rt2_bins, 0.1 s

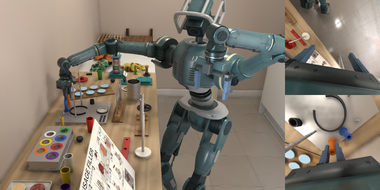R 508 -551 74, 0 0 -100, 96 27 0, 19. L 400 338 389, 0 0 -100, 0 100 0, 110. Base. Camera 1225 862 826, -61 -66 -43, -73 68 1

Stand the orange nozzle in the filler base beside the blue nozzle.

0 128 128 126 128 128 128 255 128 128 128 128 128 128 0 128 128 128
